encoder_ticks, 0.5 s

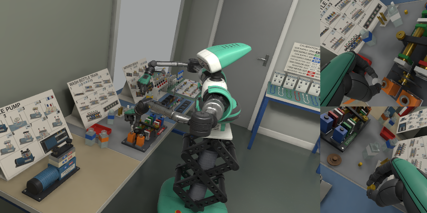R joints 101 69 -95 99 119 -62 -52, 497 -244 137, 0 -1 -100, 28 96 -1, 4, tips 14 36 124, 23 55 125, 6 56 125, -10 43 56, -22 41 51. L joints 122 79 -119 119 96 -45 -9, 467 237 126, 1 0 -100, -70 71 -1, 3, tips 15 -34 124, 16 -60 125, 7 -45 63, -10 -43 56, -22 -42 51. Torso joints 227. Base. Camera 256 1543 882, 5 -91 -42, -98 -14 17
3201,2834,963,3171,3399,1340,1456,4,14,36,124,23,55,125,6,56,125,-10,43,56,-22,41,51,3435,2951,690,3406,3137,1534,1948,3,15,-34,124,16,-60,125,7,-45,63,-10,-43,56,-22,-42,51,227,0,0,2048

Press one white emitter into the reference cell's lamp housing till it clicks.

3201,2834,963,3172,3399,1340,1456,0,14,50,119,22,48,122,5,48,122,-10,43,56,-21,41,51,3423,2947,686,3404,3131,1540,1950,0,17,-50,119,19,-43,119,7,-45,63,-10,-43,55,-22,-42,51,227,0,0,2048
